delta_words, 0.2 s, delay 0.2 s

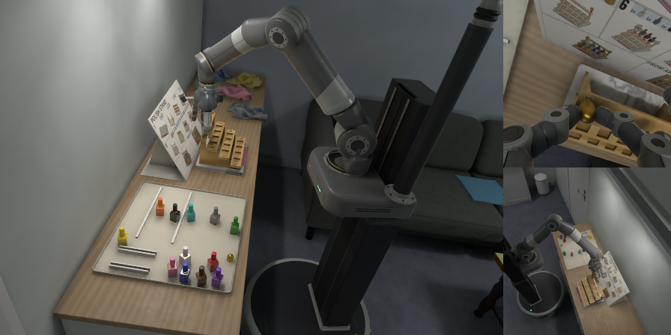R -98 709 1272, 1 100 3, -27 -3 96, 14, tips 0 -19 175, 30 95 176, 0 18 178, -30 95 176. Base. Camera 1687, 8 57 82, 99 -13 0

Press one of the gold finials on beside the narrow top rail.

R left 1 down 2 near 1 tipaway 1 tipleft 1 close 14t500522490i500500500m500464481r500500500 B500500500
